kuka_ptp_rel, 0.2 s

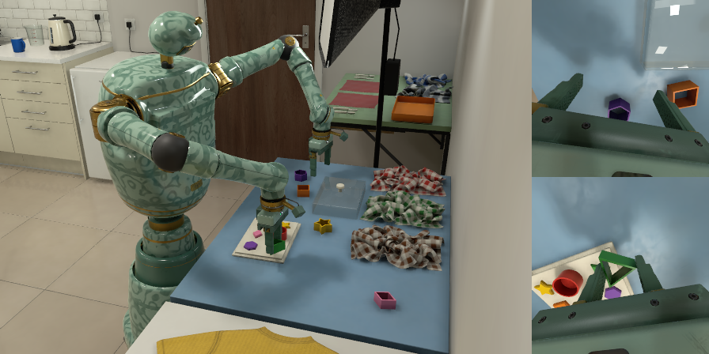R joints 101 23 -117 88 -107 75 -145, 516 -119 848, 0 0 -100, 13 -99 0, 46. L joints -41 118 9 109 109 -50 44, 394 437 840, 0 0 -100, 0 -100 0, 110. Torso joints 301. Base. Camera 1144 -1174 1638, -47 77 -43, 86 52 -2

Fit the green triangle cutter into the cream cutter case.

R: PTP_REL {A1 -0.09, A2 -2.09, A3 -0.11, A4 2.78, A5 -1.46, A6 -0.60, A7 0.95}
R: GRIP(43.1)
L: PTP_REL {A1 0.04, A2 0.05, A3 -0.02, A4 0.07, A5 -0.04, A6 0.00, A7 0.11}
